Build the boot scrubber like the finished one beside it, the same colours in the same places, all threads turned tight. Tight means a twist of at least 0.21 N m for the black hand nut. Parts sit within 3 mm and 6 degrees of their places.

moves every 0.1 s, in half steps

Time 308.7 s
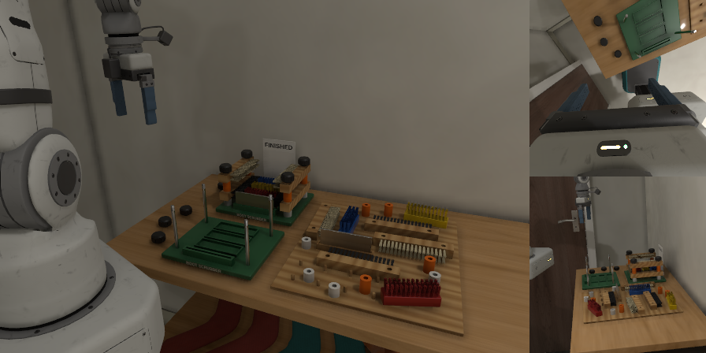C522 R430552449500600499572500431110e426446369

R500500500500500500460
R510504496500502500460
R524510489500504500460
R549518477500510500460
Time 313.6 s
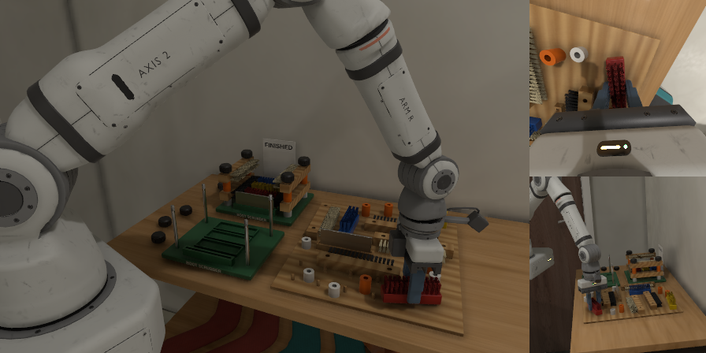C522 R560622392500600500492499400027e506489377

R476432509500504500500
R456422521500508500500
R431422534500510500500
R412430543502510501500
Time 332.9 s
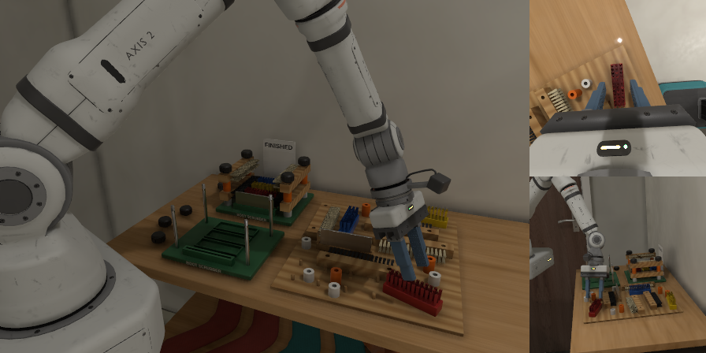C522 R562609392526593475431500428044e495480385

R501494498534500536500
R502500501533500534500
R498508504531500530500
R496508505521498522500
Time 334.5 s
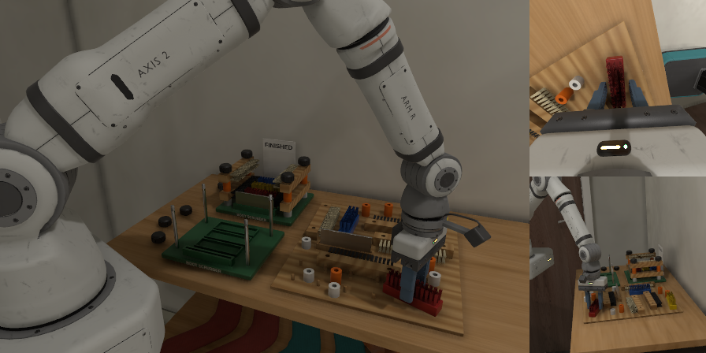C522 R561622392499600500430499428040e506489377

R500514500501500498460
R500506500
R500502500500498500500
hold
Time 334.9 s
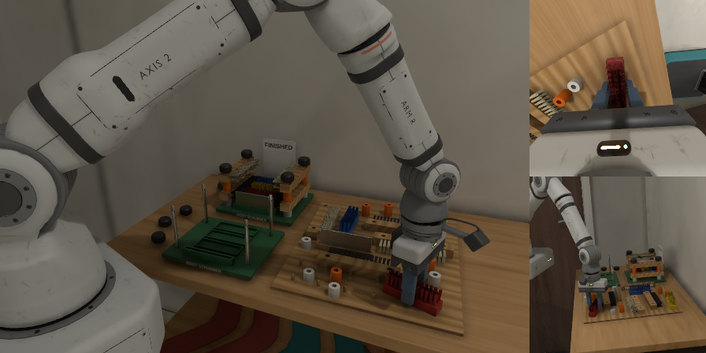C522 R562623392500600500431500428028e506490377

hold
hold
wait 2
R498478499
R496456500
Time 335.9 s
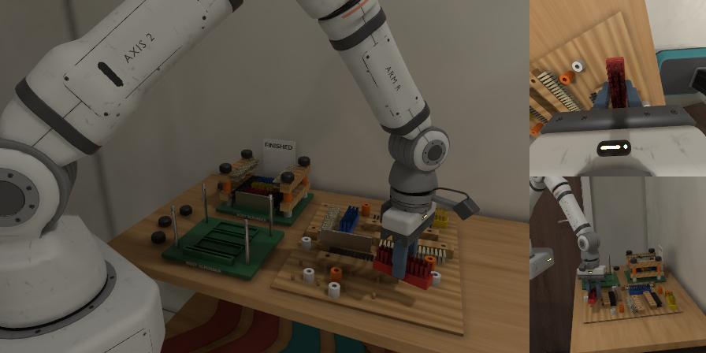C522 R554610396500600500433500425027e497479377

R396452551500490500500
R393460552499490502500
R391464551499488502500
R390468553501488503500
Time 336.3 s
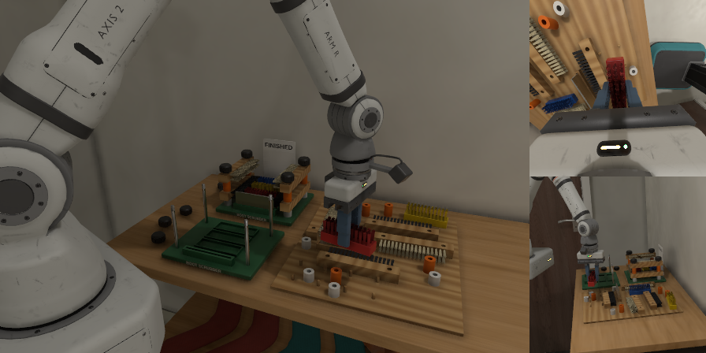C522 R534601405501600500439500421027e481466382

R388472554501490503500
R388476554500490500500
R388480554500488500500
R388484554501488503500
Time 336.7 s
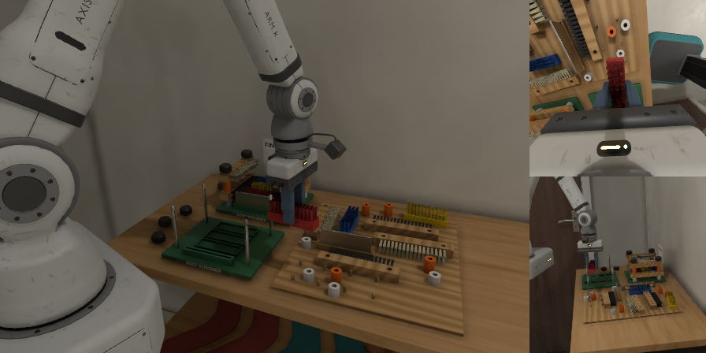C522 R510595417501600499446500416027e465459386

R387490556501490503500
R387500556502490501500
R390514555502488501500
R397528552499490502500
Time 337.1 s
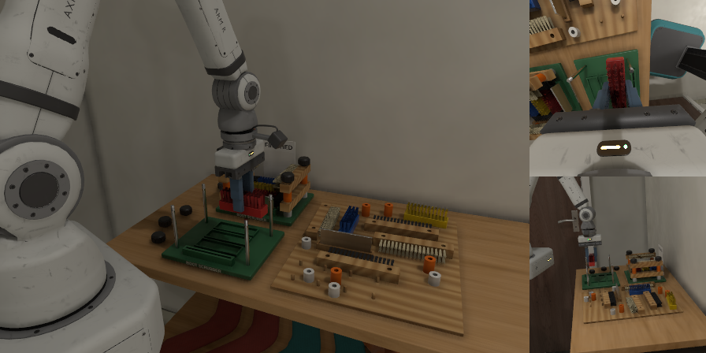C522 R482595430501600500454500411027e453456391

R422548541499492502500
R450566526502492501500
R477574512
R494572504
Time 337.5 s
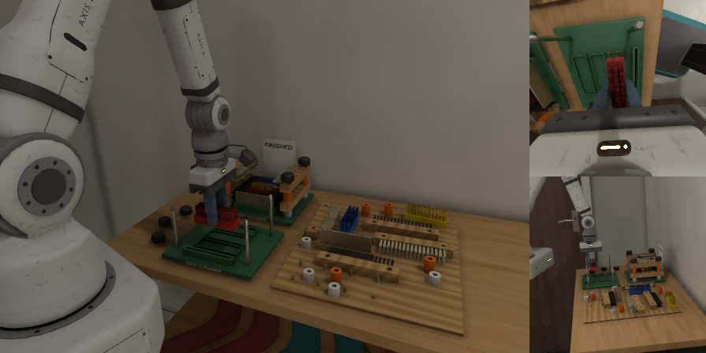C522 R470607435500600500459500409027e453463404

R499558502
R500538500
R500518500
hold
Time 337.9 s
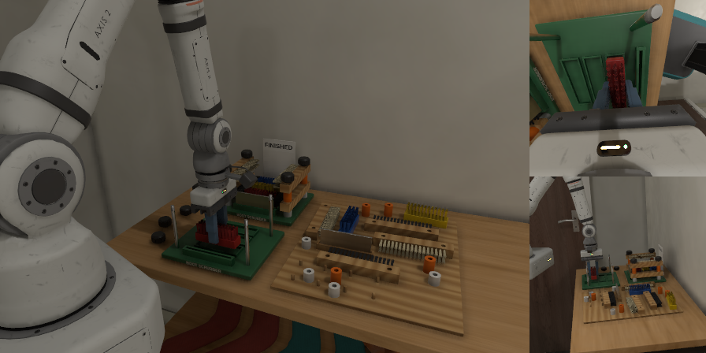C522 R470617436500600500459500409027e456469411

hold
hold
R499504497491498507500
R498508499486498513500
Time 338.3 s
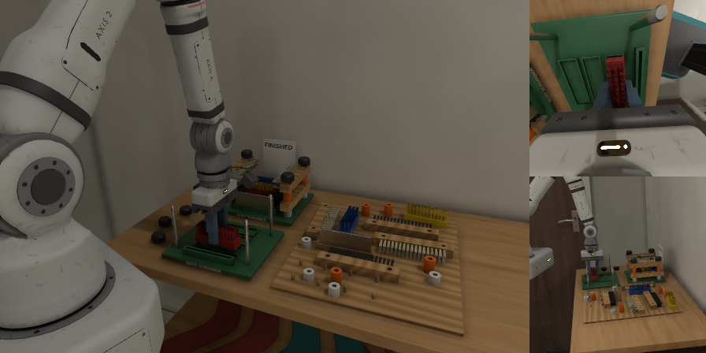C522 R470617435497600496460495409027e457469412

R499510502489498511500
R500508500
R499504497
R503502499501500498500
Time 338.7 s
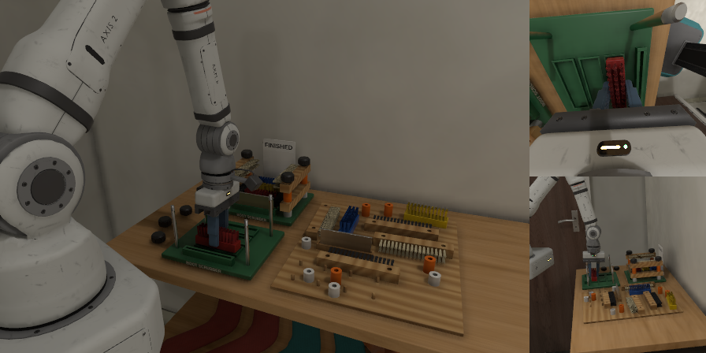C522 R470619435494600493460491409027e459472414

R503502499499500497500
R503500499498500495500
R504500502502500496500
R504500502506500496500
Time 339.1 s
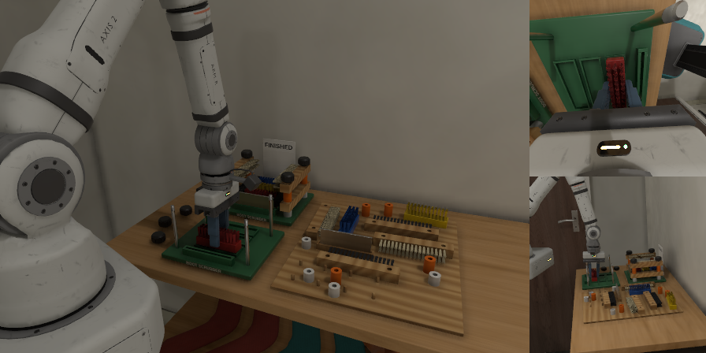C522 R470619436496600493460492409027e458472414

R502502501511500494500
R500504500512500492500
R499506497508500497500
R499508497
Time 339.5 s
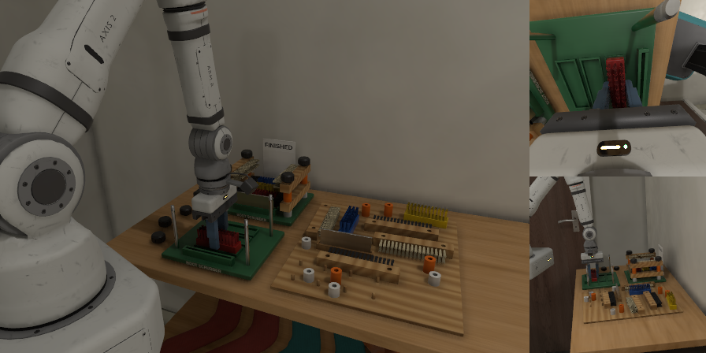C522 R470620435500600500460500408027e458471414

hold
hold
hold
R500498500500500500511
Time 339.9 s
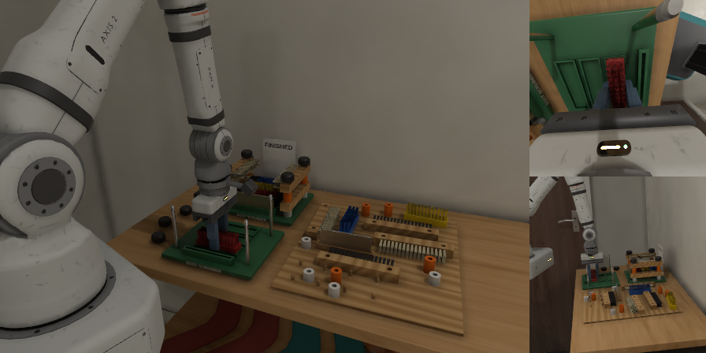C522 R470621435500600500460500408027e458472414

hold
hold
R500498500
hold
hold
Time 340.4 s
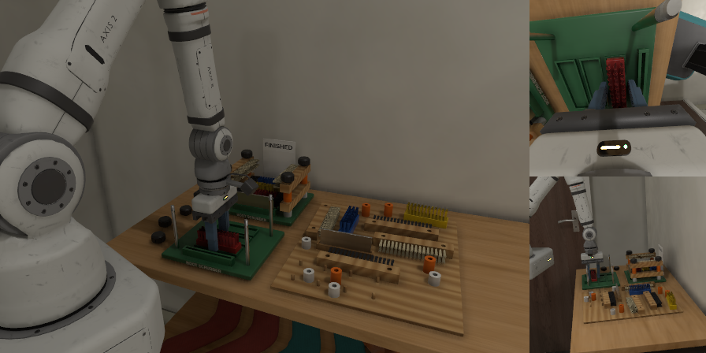C522 R470620435500600500460500408038e458472414

hold
hold
R498478499
R500454500
R504428500
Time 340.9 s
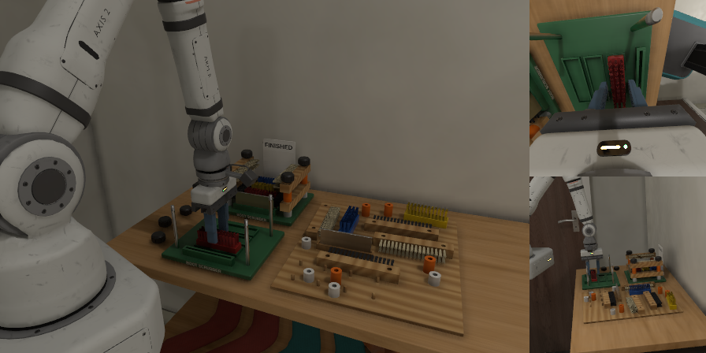C522 R470614435500600500460500408038e456468410

R512414503500500500540
R539412510500500500540
R568422518500502500540
R594440525498502499540
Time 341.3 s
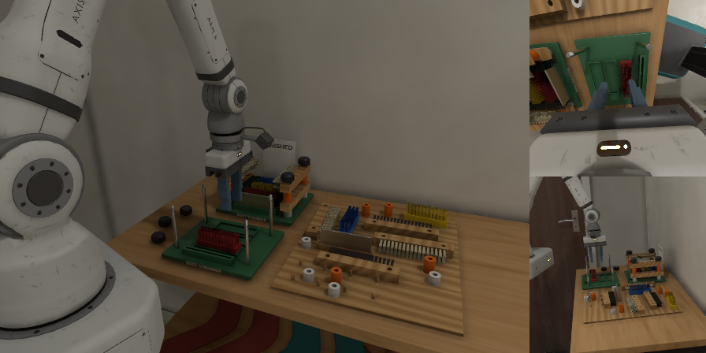C522 R481596438500600500459500409038e453459397

R609458531498502499540
R617474532500502500540
R621486532500500500540
R621498532500500500540
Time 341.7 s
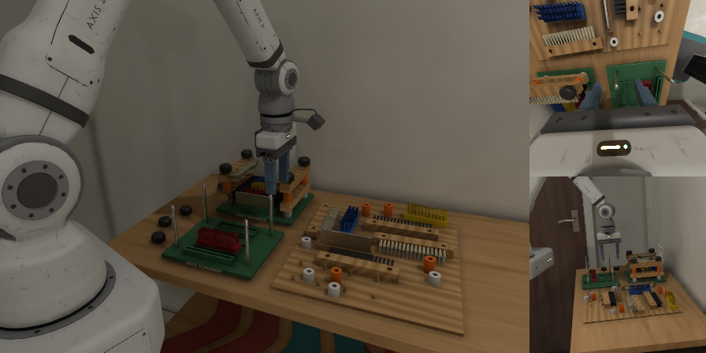C522 R506591446499600500459500409065e463463397

R620508534501502498540
R620520534501502498540
R617532532501500498532
R607546528
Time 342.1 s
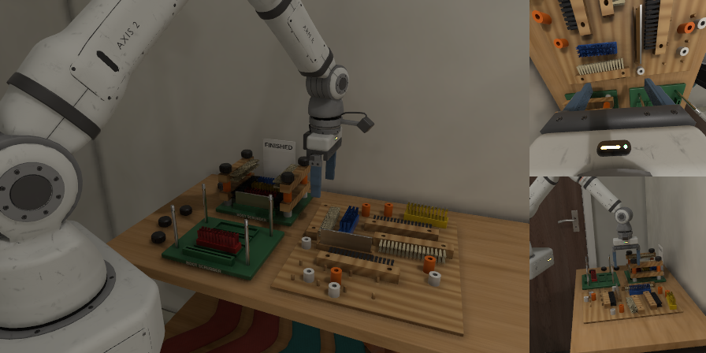C522 R532596453499600500458500409101e478475403

R593558527501502498500
R569562521
R547562513
R524552506
